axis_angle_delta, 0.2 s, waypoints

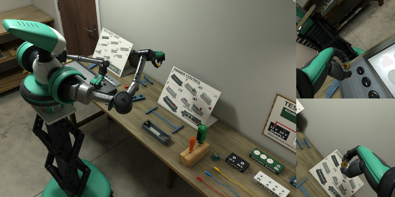R 594 -281 1289, 35 -3 -94, 88 34 32, 18, tips 15 29 124, 24 61 125, 6 63 125, -10 43 56, -22 42 51. L 376 149 952, 1 0 -100, 100 0 1, 37, tips 15 -21 125, 24 -73 126, 6 -73 125, -10 -39 64, -22 -39 58. Base. Camera -494 -1367 2232, 53 57 -62, 74 -67 2

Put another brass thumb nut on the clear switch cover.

right position: 0.0 0.0 0.0; gripper: 0.3; thumb: 0.1 0.9 -0.2; index: -0.1 -0.3 -0.1; middle: 0.0 -0.4 -0.1; ring: 0.0 0.0 0.1; little: 0.0 0.0 0.0
left position: 0.1 0.0 0.5; rotation: 0.00 0.00 1.00 6.3; gripper: 3.7; thumb: 0.0 0.0 0.0; index: 0.0 0.0 0.0; middle: 0.0 0.0 0.1; ring: 0.0 0.0 0.1; little: 0.1 0.0 0.1
base: 0.0 0.0 0.0
